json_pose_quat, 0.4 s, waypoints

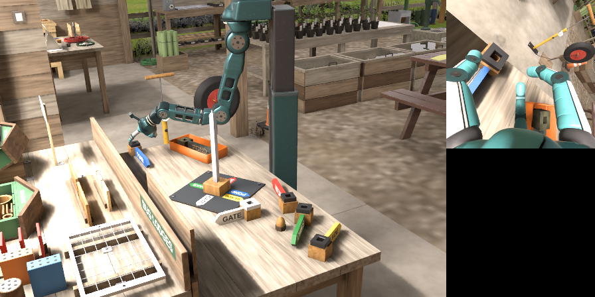R 556 -130 118, 29 -76 -59, -83 -51 24, 66, tips 0 -80 153, 19 11 152, -19 11 152. Base. Camera 162 2054 892, 0 -93 -38, -100 2 -5
{"arm": {"position": [0.556, -0.130, 0.118], "rotation": [0.311, 0.801, -0.388, 0.332], "gripper": 0.066, "thumb": [0.000, -0.080, 0.153], "index": [0.019, 0.011, 0.152], "middle": [-0.019, 0.011, 0.152]}, "base": [0.000, 0.000, 0.000]}

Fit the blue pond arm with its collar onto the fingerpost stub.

{"arm": {"position": [0.572, -0.121, 0.085], "rotation": [0.219, 0.771, -0.489, 0.344]}}
